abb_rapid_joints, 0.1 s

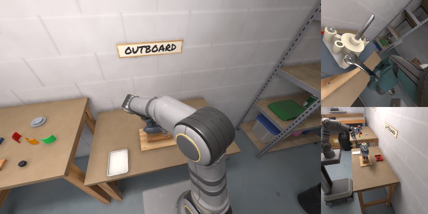R joints -20 12 8 108 -39 75 120, 429 72 300, 0 0 -100, 22 -97 0, 2, tips 15 29 90, 15 50 93, 6 38 52. Torso joints 541. Base. Head -12 44. Camera 20 141 817, 70 -15 -69, -21 -98 0
MoveAbsJ [-20.5,11.9,7.5,107.7,-38.6,75.2,120.3], vmax, fine, tool0;
g_MoveTo 2.0;
Set_thumb [14.6,29.3,90.4];
Set_index [15.4,49.6,93.3];
Set_middle [5.7,38.3,52.4];
Set_torso [541.1];
Set_base [0.0,0.0,0.0];
Set_head [-11.9,44.0];

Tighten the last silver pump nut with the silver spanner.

MoveAbsJ [-21.5,14.7,7.7,104.2,-36.2,79.7,124.8], vmax, fine, tool0;
g_MoveTo 0.0;
Set_thumb [17.0,36.8,86.6];
Set_index [17.4,37.6,86.3];
Set_middle [5.7,38.3,52.3];
Set_base [0.0,-0.1,0.0];
